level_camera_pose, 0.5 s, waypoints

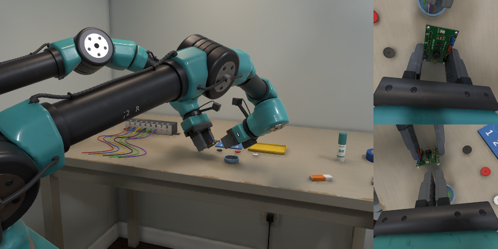R 135 330 1126, -61 58 54, 66 -1 75, 5. L 68 353 1171, 43 82 -38, -66 0 -75, 39. Camera 398, 0 23 97, 100 -1 0
R534582532439558554566499575005 L517588543543582462434500425039

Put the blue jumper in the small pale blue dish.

R520575535439558554566499575012 L517588543543582463434500425001
